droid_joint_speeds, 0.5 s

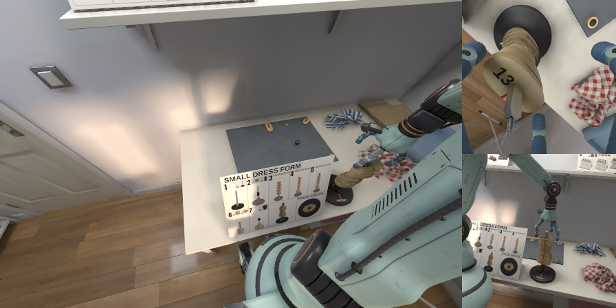R joints 59 11 112 12 51 3, 235 -367 256, 8 -2 -100, 35 -93 5, 118, tips 0 -67 147, 58 33 147, -58 34 147. Torso joints 285. Base. Camera 42 194 725, 55 -13 -82, -22 -97 0

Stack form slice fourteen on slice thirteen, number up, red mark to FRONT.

[0.00, -0.13, -0.19, -0.04, 0.31, 0.08, 0.26, 0.000, 0.019, 0.000, -0.017, -0.008, -0.001, 0.017, -0.009, 0.000, 0.000, 0.000, 0.000, 0.000]
